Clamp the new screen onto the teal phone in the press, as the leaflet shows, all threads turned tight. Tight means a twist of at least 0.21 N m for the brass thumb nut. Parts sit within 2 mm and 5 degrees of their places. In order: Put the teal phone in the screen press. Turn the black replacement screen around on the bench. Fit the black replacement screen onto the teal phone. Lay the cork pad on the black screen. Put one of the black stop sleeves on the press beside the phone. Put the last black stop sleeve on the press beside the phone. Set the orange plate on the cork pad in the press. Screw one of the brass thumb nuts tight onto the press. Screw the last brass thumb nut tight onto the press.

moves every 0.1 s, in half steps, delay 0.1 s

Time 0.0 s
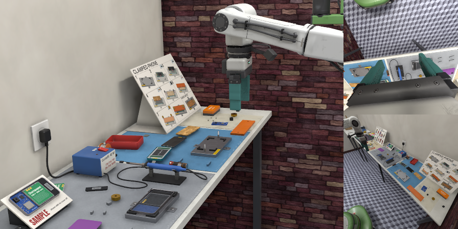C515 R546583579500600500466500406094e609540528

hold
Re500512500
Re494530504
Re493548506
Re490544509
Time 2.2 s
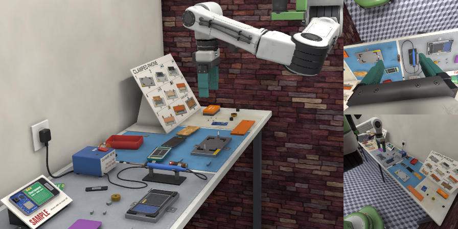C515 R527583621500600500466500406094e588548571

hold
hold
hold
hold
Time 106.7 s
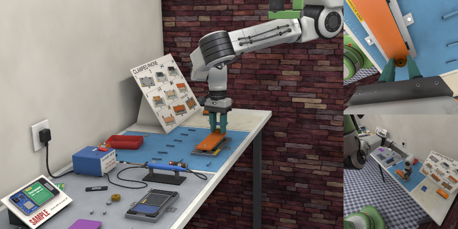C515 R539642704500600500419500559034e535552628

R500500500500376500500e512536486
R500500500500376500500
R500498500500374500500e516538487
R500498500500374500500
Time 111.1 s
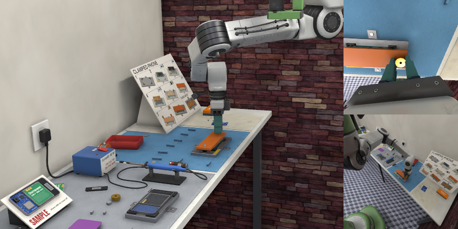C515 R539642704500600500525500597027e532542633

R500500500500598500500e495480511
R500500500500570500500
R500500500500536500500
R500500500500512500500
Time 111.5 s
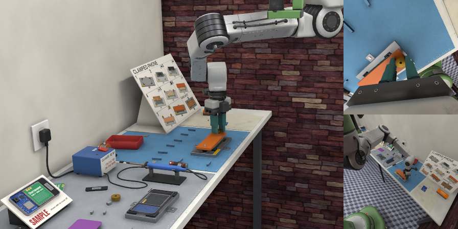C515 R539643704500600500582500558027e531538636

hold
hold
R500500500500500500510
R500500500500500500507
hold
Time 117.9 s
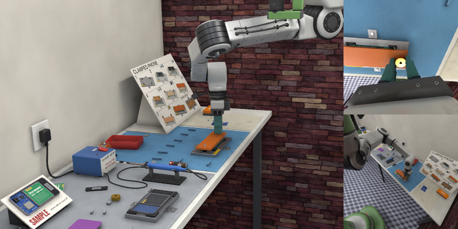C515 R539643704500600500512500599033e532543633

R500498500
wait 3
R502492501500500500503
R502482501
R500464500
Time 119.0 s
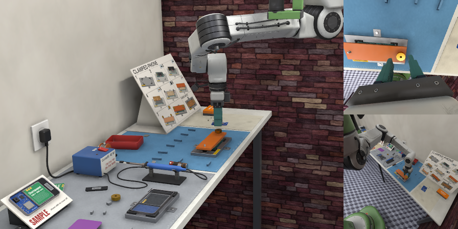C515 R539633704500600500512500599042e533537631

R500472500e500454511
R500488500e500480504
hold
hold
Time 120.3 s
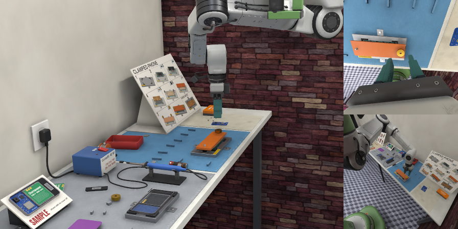C515 R539626705500600500512500599042e532521637

B500507500
B500518500
B500531500
B501541500
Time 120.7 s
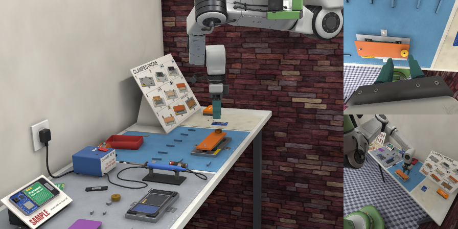C515 R538626701500600500512500599042e531521634

B501547499
B501550499
B500551500
B500549500
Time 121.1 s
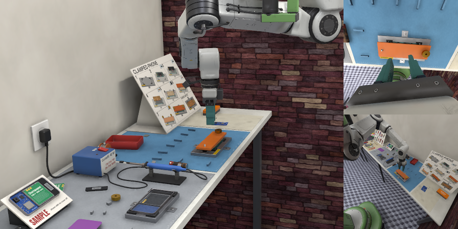C515 R530626680500600500512500599042e524521616

B501543500
B501534500
B500523500
B500511500
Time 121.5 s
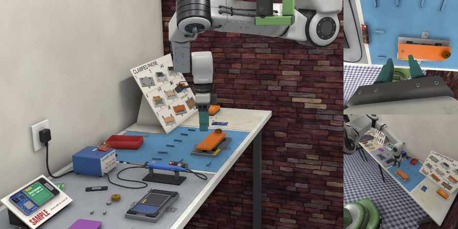C515 R524626664500600500512500599042e518521598

hold
hold
hold
hold
hold
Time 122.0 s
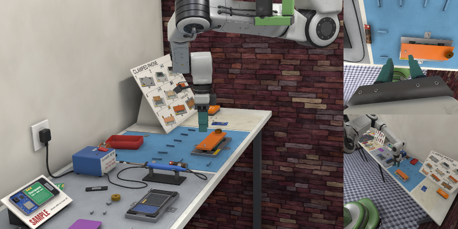C515 R524626663500600500512500599042e517521595

hold
Re500514489
Re501536477
Re502544475
hold
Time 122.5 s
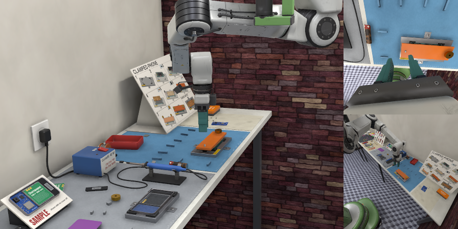C515 R524626663500600500512500599042e517524593

hold
hold
R500500500500488500500
R500502500500474500500
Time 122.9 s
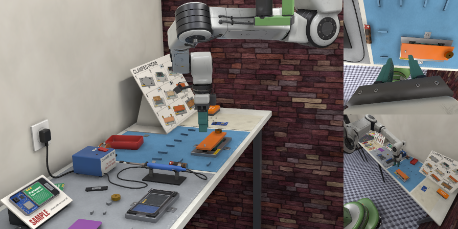C515 R524626663500600500512500599042e517527591

R497504501500448500500
R497506501500426500500
R496508500500410500500
R497508501500402500500e499514502
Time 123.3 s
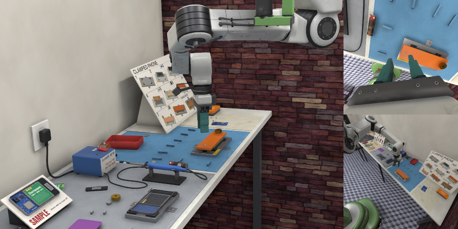C515 R523627663500600500478500598042e517529591

R497508501500396500500e499510502
R497508503500396500500e499512502
R496510500500396500500e500516500
R495508502500396500500
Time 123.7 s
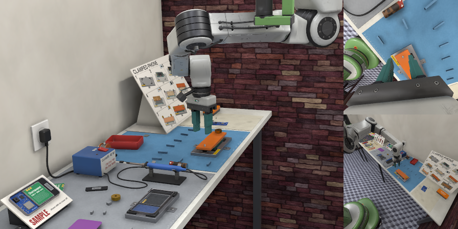C515 R523629663500600500419500559042e517532590

R495508502500394500500
R495508502500394500500e500520494
R497510501500396500500e501516498
R496508498500396500500e502518494
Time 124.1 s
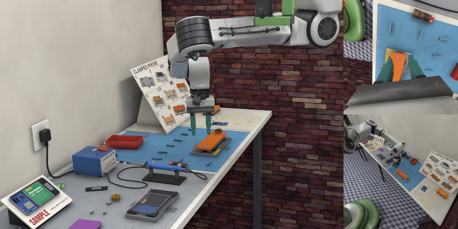C515 R522631664500600500401500488042e517536589

R493508495500396500500e504520491
R489506491500396500500e505518487
R485504485500396500500e508516481
R481502479500396500500e510516476
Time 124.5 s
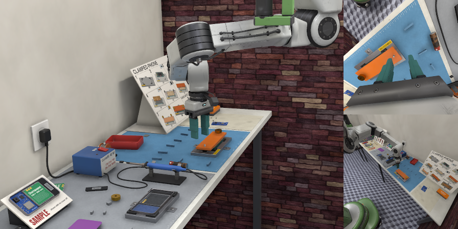C515 R520633663500600500435500424042e518540588

R475500472500396500500e519540458
R468498463500396500500e525544450
R461496452500394500500e527526444
R452492437500396500500e529508445
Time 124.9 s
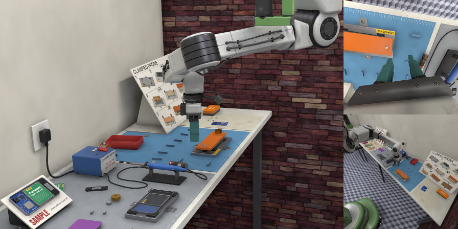C515 R515633657500600500504500400042e521546580

R441488422500396500500e537512435
R431486409500398500500e549530427
R426486401500408500500
R424486395499424502500
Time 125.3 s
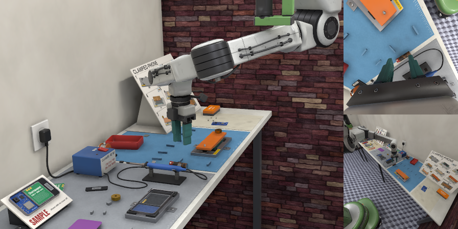C515 R503631642500600500571500430042e529550567

R422490395499446502500e533496455
R420494394500468500500e524492469
R420496394500486500500e518492477
R420498394e513494484
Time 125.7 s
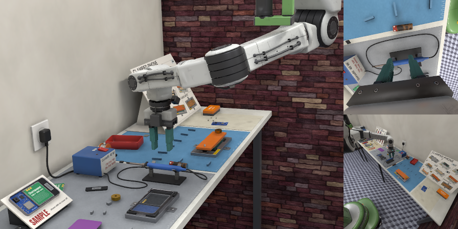C515 R487629620500600500594500465042e536551557

R422500395
R422500395
R422504395
R424514400e483508521
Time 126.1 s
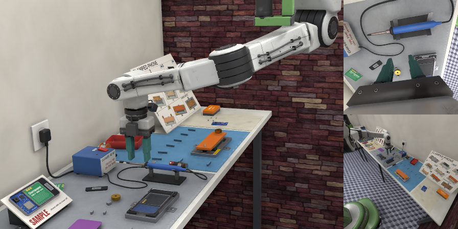C515 R470629598500600500594500466042e538551555

R436536418
R453554442
R475554470
R489538489
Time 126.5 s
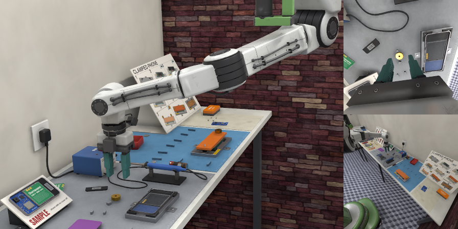C515 R457635580501600501594500466042e534555561

R498520499
hold
hold
hold
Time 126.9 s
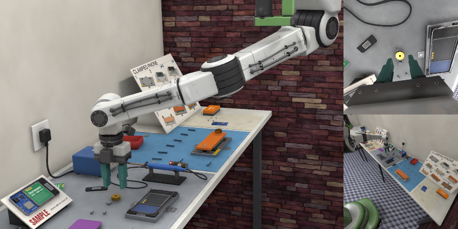C515 R456641579500600500594500466042e534559563

R499510502
R498522504
R498536504
R498542504
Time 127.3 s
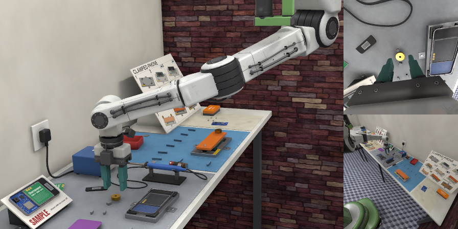C515 R456642579500600500594500466042e533560564

R499538502
R499524502
R500510500
hold
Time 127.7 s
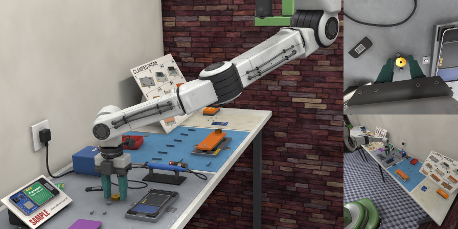C515 R455650580500600500594500466042e533564567

hold
R502498501500500500460
R502498501500500500460
R500500500498500499460
hold
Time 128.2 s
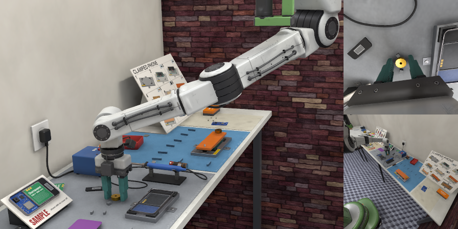C515 R456650580500600500594500466041e533565567

R500500500500500500468
hold
hold
hold
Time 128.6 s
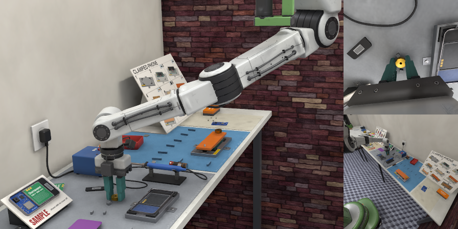C515 R456651580500600500594500466026e533565567

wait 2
R500486500
R502468501
R503440503e504460476
R509420510e507448468
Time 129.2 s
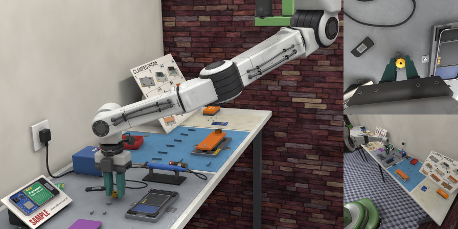C515 R456648580500600500594500466026e533563566

R523410529e514442460
R540420551
R555446570
R565470583
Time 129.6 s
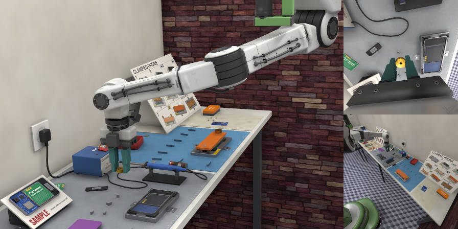C515 R461630587499600499594500466026e536552558

R571488590501502498500e510490487
R572496592e505492493
R573500591e500498500
R571502590e496500505
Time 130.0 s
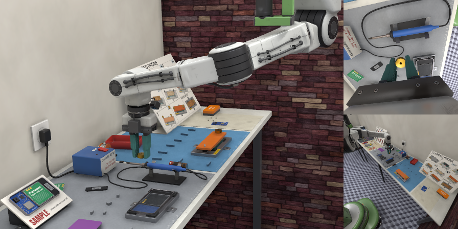C515 R476627605500600499594500465026e538549555

R570500592e488502514
R570500592500502500500e483504519
R571498590e482508523
R571498590e477506530
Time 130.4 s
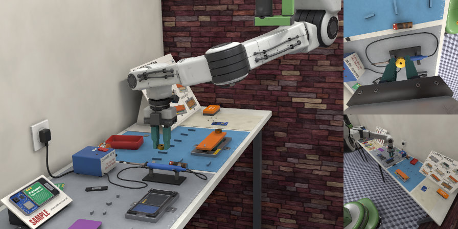C515 R491628624500600499594500465026e536550557

R570498592501502498500e471506538
R571500590e468508545
R571500590e467514554
R571500590e466512557
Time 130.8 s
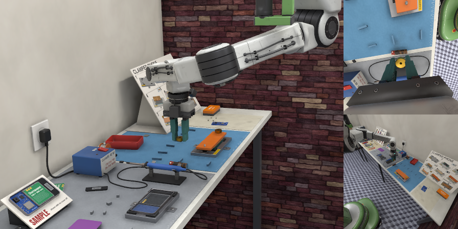C515 R505628643500600499593500464026e530551565

R571504590502502501500e466518566
R568512586e469522571
R560530574
R546548558
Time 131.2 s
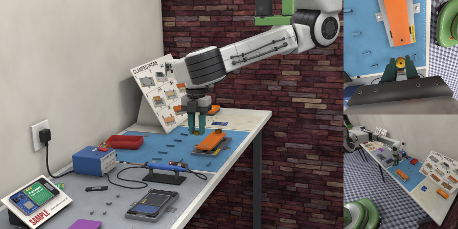C515 R518629659500600500593500463026e524555578

R527548535
R511536515
R502518501
hold
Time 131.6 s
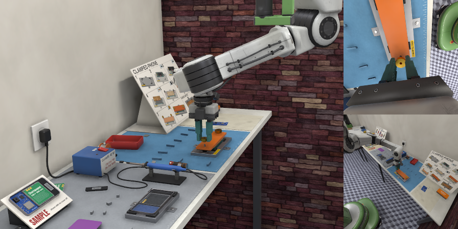C515 R524638667500600500593500463026e522562586

hold
R500498500
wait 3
R501504503498502499500
R500510504
R500512504
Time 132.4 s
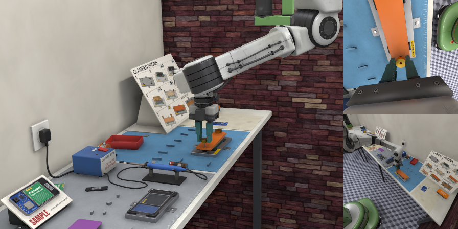C515 R524639667500600500593500463026e522563586

R501510503
R502508501
R500508500e497498501
hold
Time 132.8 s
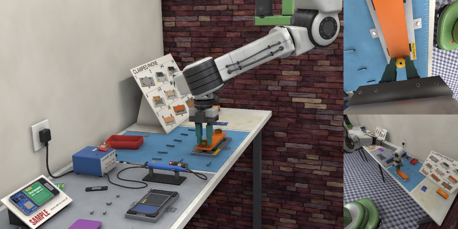C515 R525641668500600499593500462026e522564587

R500500500
hold
hold
R500500500500534500500
R500500500500572500500e491476505
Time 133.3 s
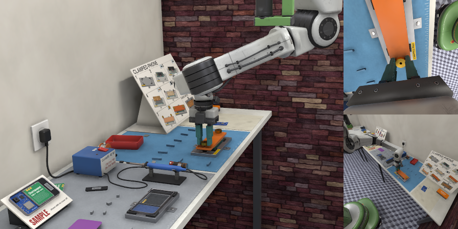C515 R525642668500600499593500462026e522564588

R500500500500602500500
R500500500500616500500e487464512
R500500500500622500500e486462514
R500500500500624500500
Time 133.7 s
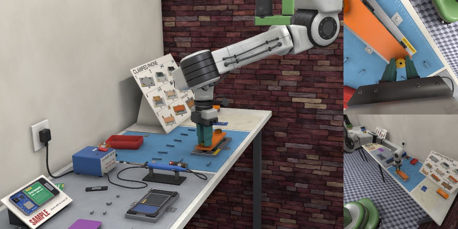C515 R525642668500600499560499420026e520558589

R500500500501626498500e488464513
R500500500501626498500
R500500500500626500500e490466513
R498500499502626501500
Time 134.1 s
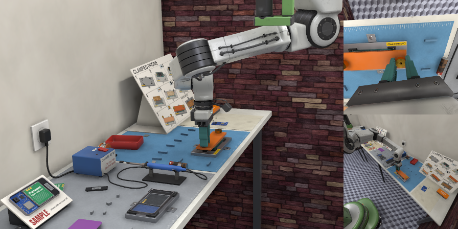C515 R525642667500600499465500406026e517551592

R500500500500626500500e492468514
R500500500500626500500
R499500502500626500500e493472517
R499500502500626500500
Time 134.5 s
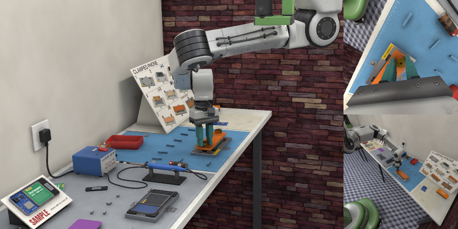C515 R525642667500600500405500469026e516545595

R499500502501626498500e495476517
R499500502501626498500
R499500502500626500500e496478516
R499500502500626500500
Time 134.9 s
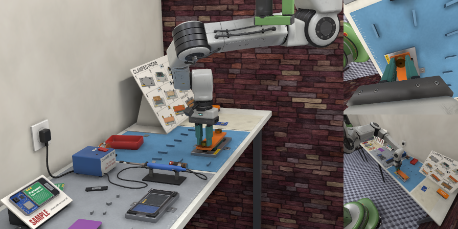C515 R524642667500600500416500555026e515540598

R499500502500626500500
R501500503500626500500e497486514
R501500503500626500500
R501500503500626500500e498484516
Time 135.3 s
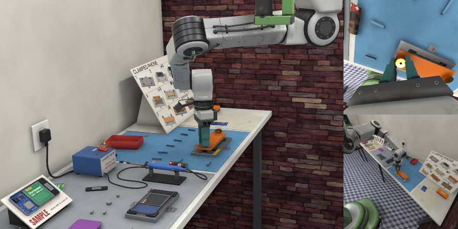C515 R524642667500600500479500598026e514536600

R502500501500626500500
R502500501500622500500e498486514
R502500501500604500500
R502500501500580500500
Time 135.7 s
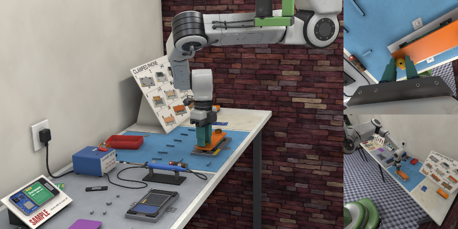C515 R524642668500600500571500570026e514533602

R500500500500546500500
R500500500500518500500
hold
hold
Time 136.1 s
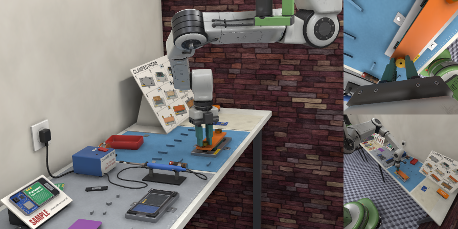C515 R524642668500600500592500539026e514533603

R500500500500500500510
R500500500500500500508
hold
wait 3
R502500501500494500500
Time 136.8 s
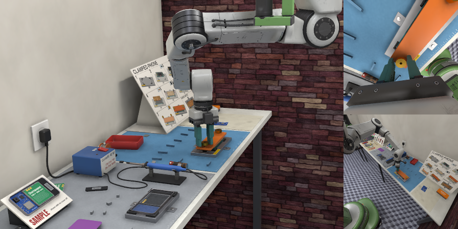C515 R524642668500600500592500539034e514533603

R502500501500466500500e500498506
R500500500500432500500
R500498500500402500500
R500500500500384500500e501514492
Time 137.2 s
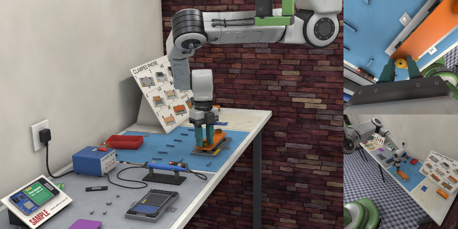C515 R524642668500600500581500559034e514533603

R501500498500376500500
R500498500500374500500e499514491
R501498498500374500500
R500500500498374499500e501514492
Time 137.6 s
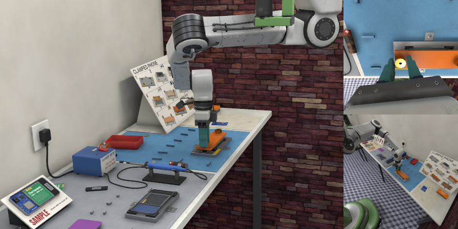C515 R524642668500600500508500600034e514536601

R500500500500374500500
R500498500499374502500e502514494
R503500499500374500500
R500500500500376500500e504520491
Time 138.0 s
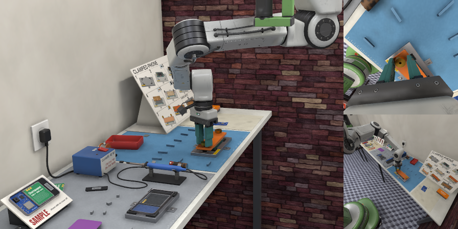C515 R524642668500600500427500568034e515539598

R500500500500376500500
R500498500500374500500e505520489
R500500500500374500500
R501500498500374500500e506526490
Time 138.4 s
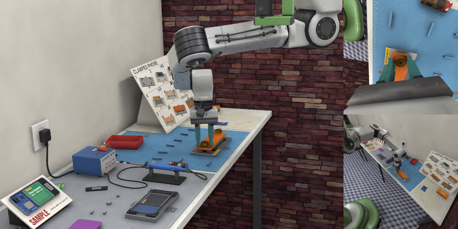C515 R525642668500600500400500498034e516544595

R502500501500374500500
R500500500500374500500e507528488
R500500500500374500500
R500500500500374500500e508528490
